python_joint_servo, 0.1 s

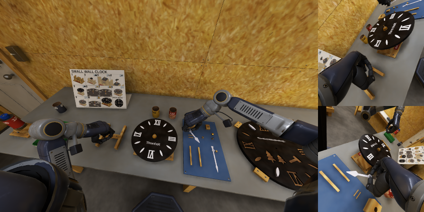R joints 42 85 -95 83 122 -70 -74, 453 -106 128, 0 2 -100, -30 96 2, 2, tips 18 34 107, 18 56 108, 6 45 63, -10 43 55, -22 42 51. L joints 87 24 -46 126 61 -113 -36, 331 302 144, 0 0 -100, -82 57 0, 0, tips 17 -40 105, 19 -51 108, 7 -44 68, -10 -41 60, -22 -40 55. Torso joints 649. Base. Camera 114 12 633, 70 10 -70, 15 -99 0
right.servo_j([0.741, 1.479, -1.666, 1.454, 2.126, -1.226, -1.299])
right.gripper.move(0.002)
right.move_thumb(0.018, 0.034, 0.107)
right.move_index(0.018, 0.056, 0.108)
right.move_middle(0.006, 0.045, 0.063)
right.move_ring(-0.010, 0.043, 0.055)
right.move_little(-0.022, 0.042, 0.051)
left.servo_j([1.511, 0.427, -0.804, 2.193, 1.058, -1.971, -0.620])
left.gripper.move(0.000)
left.move_thumb(0.017, -0.040, 0.105)
left.move_index(0.019, -0.051, 0.108)
left.move_middle(0.007, -0.044, 0.068)
left.move_ring(-0.010, -0.041, 0.060)
left.move_little(-0.022, -0.040, 0.055)
torso.move(0.649)
base.move(0.000, 0.000, 0.000)

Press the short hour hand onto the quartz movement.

right.servo_j([0.631, 1.477, -1.649, 1.412, 2.138, -1.291, -1.366])
right.gripper.move(0.000)
right.move_thumb(0.018, 0.041, 0.103)
right.move_index(0.020, 0.050, 0.105)
right.move_ring(-0.010, 0.042, 0.056)
left.servo_j([1.517, 0.415, -0.809, 2.191, 1.048, -1.969, -0.633])
left.gripper.move(0.001)
left.move_thumb(0.017, -0.041, 0.105)
left.move_index(0.020, -0.049, 0.107)
left.move_middle(0.007, -0.044, 0.067)
left.move_little(-0.021, -0.040, 0.054)
torso.move(0.652)
